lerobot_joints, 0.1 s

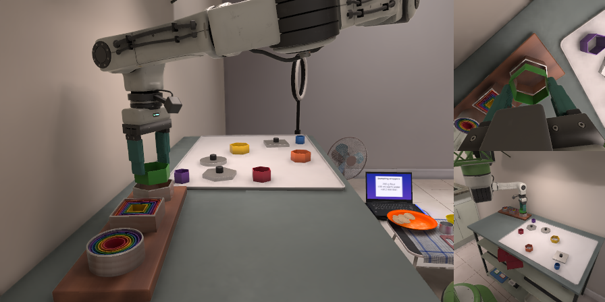R joints -71 79 95 82 -80 -84 1, 800 237 98, 0 0 -100, -23 -97 0, 67. Torso joints 435. Base. Camera 446 818 289, 29 -92 -25, -96 -29 -3
{"j1.pos": -70.7, "j2.pos": 79.2, "j3.pos": 94.5, "j4.pos": 81.6, "j5.pos": -79.8, "j6.pos": -83.9, "j7.pos": 1.5, "grip.pos": 71, "t1.pos": 434.9, "forward.pos": 0.0, "left.pos": 0.0, "turn_left.pos": 0.0}

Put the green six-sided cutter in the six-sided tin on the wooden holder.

{"j1.pos": -70.6, "j2.pos": 78.2, "j3.pos": 95.0, "j4.pos": 81.2, "j5.pos": -79.0, "j6.pos": -83.2, "j7.pos": 1.9, "grip.pos": 68, "t1.pos": 434.9, "forward.pos": 0.0, "left.pos": -0.2, "turn_left.pos": 0.0}
